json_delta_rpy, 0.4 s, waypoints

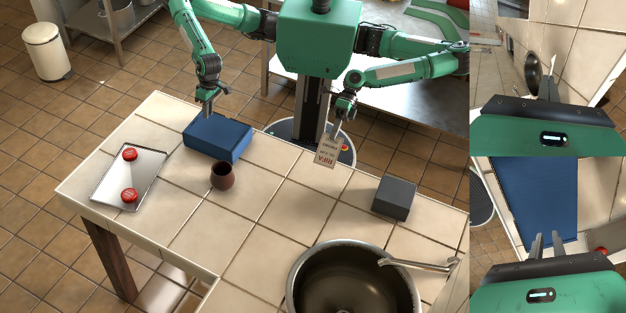R 603 -312 127, 17 -4 -98, 96 -22 17, 20. L 639 161 169, 83 -15 -54, -53 10 -84, 0. Base. Camera 1840 200 1404, -62 -21 -75, -29 96 -2

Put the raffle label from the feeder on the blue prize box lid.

{"right": {"position": {"x": 51.7, "y": -33.0, "z": 24.0}, "rotation": {"roll": 0.5, "pitch": 1.7, "yaw": 0.1}, "grip": 0.00}, "left": {"position": {"x": -7.6, "y": -121.7, "z": -2.2}, "rotation": {"roll": -0.5, "pitch": -0.1, "yaw": 1.1}}, "base": {"forward": -0.2, "left": 0.1, "turn_left": 0.0}}
